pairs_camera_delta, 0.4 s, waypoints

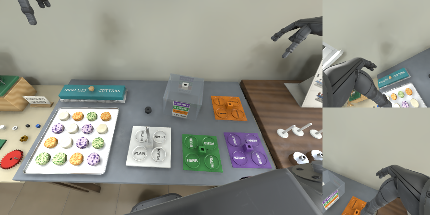R 403 -209 478, -37 48 80, 12 -83 55, 81, tips 13 -11 103, 20 89 104, 5 90 105, -8 33 56, -18 33 50. L -275 -217 315, 0 60 80, 24 78 -58, 81, tips 13 11 103, 20 -89 104, 5 -90 105, -8 -34 56, -18 -33 50. Base. Camera 656, 0 -60 -80

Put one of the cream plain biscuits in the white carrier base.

R: position x=-3 y=+58 z=+116 rotation rx=-2.2 ry=-6.3 rz=+2.7 thumb thumb_x=+0 thumb_y=+0 thumb_z=+0 index index_x=+0 index_y=+0 index_z=+0 ring ring_x=+0 ring_y=+0 ring_z=-1 little little_x=+0 little_y=+0 little_z=+0 | L: position x=+0 y=+0 z=+0 thumb thumb_x=+0 thumb_y=+0 thumb_z=+0 index index_x=+0 index_y=+0 index_z=+0 middle middle_x=+0 middle_y=+0 middle_z=+0 ring ring_x=+0 ring_y=+0 ring_z=+0 little little_x=+0 little_y=+0 little_z=+0 | base forward=+0 left=+0 turn_left=+0.0
